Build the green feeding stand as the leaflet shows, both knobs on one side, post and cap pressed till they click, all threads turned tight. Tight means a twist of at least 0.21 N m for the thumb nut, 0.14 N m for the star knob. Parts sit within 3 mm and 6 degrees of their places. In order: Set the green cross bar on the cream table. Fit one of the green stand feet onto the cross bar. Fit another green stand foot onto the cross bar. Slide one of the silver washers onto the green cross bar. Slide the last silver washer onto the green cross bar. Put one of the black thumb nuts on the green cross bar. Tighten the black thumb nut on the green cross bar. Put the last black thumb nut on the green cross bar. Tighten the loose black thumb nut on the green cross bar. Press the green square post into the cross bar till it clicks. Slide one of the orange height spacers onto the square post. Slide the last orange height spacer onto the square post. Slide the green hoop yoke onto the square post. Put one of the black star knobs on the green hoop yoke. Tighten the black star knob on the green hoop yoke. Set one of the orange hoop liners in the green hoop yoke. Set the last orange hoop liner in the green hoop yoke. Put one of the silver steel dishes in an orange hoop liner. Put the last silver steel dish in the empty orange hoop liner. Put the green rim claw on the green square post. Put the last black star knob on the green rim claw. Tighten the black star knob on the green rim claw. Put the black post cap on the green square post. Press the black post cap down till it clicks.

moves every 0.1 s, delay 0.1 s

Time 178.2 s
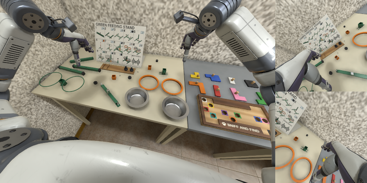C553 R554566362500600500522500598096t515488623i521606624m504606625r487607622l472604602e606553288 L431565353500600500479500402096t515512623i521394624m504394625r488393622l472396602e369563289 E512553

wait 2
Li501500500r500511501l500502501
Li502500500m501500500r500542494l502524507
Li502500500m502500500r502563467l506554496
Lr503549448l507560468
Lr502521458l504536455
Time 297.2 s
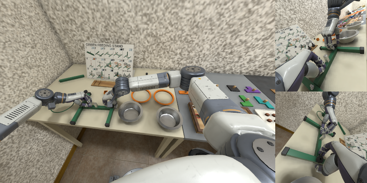C546 R453625339504600502402503520038t515521624i524573625m507573626r490540564l479539558e556564336 L416626341541591497431529434000t515456623i524450625m506450623r490457556l478458551e368577250 E480546

R498500502498463501500r500500502
R499500502499462501500
R499502501499458499500e479522497
R499501500499454499500
R499502500498450499500
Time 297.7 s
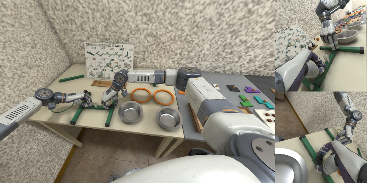C546 R453625339503600502414503449038t515521624i524573625m507573626r490540566l479540559e547571335 L415626341541591497431529434000t515456623i524450625m506450623r490457556l478458551e367577250 E480546

R499501501499448499500t500503500i500496500m500495499
R499501501499447499500t500504500i500495500m500494499
R499501501499448499500t500504500i500495500m500494500
R499501501499465499500t500504500i500495500m500495500
R499501502500486499500t500504500i500495500m500495500
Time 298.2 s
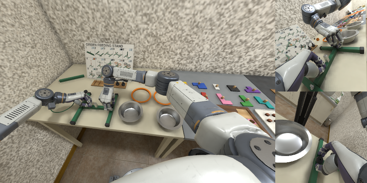C546 R453625338501600501491501400028t516524624i524567625m507567625r490540566l479540559e523570332 L416626341541591497431529434000t515456623i524450625m506450623r490457556l478458551e368577250 E480546

R500501502501498499500t499499500i500495500m500495500
R500501502501501499500i500495500m500495500
Ri500494500m499500500
R499501502500503500500i500494500
R499502502500519500500t500505499i499498499m500497499e519501505
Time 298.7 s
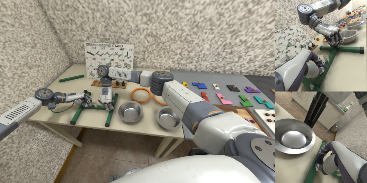C546 R453625339502600501495501400023t515524624i524561626m506563626r490540566l479540559e523570332 L416626341541591497431529434000t515456623i524450625m506450623r490457556l478458551e368577250 E480546

R499502502501540500500t501509498i498497498m500494498r500500498l500500499
R499502503501551501500t501513497i498495497m500493497r500500497l500500497
R499502503501554501500t501511498i499494498r500500497e554503505
R499501503501552501500t501510498r500500497l501501498
R499501502501548501500m500493498r500500497l501501498
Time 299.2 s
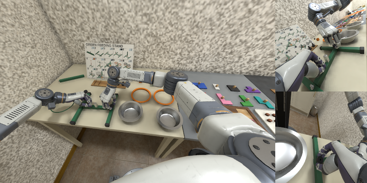C546 R453625339503600502426503433020t515527624i524560625m506563625r490540563l479540556e546571335 L416626341541591497431529434000t515456623i524450625m506450623r490457556l478458551e367577250 E480546

R499501502501545501500l501501498
R499501502501543501500r500500497l500500498
R500501502501540501500e515497499
R500502502501540501500m499492497r500501497l500500498
R500502501501541501500
